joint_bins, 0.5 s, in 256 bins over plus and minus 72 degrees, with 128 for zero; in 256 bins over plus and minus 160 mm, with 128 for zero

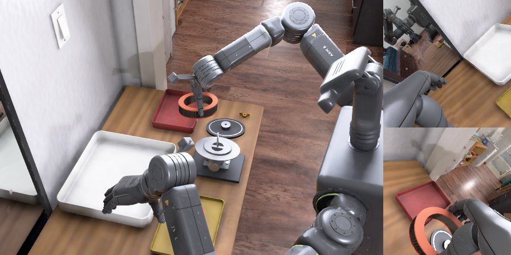R joints 129 29 -122 94 -98 89 -63, 572 -218 180, -1 0 -100, 54 -84 -1, 91, tips 15 -12 123, 21 95 125, 4 94 125, -12 92 121, -27 88 110. L joints 110 70 -65 111 82 -94 39, 474 334 314, 0 0 -100, -100 0 0, 96, tips 15 12 123, 21 -106 124, 4 -106 125, -13 -107 122, -28 -104 102. Torso joints 185. Base. Camera 94 845 1153, 31 -66 -68, -91 -42 -1

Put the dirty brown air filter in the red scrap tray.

112 133 122 101 115 92 89 203 128 128 128 128 128 128 128 128 128 128 128 128 128 128 128 128 128 128 128 128 128 128 255 128 128 128 128 128 128 128 128 128 128 128 128 128 128 128 127 128 128 128
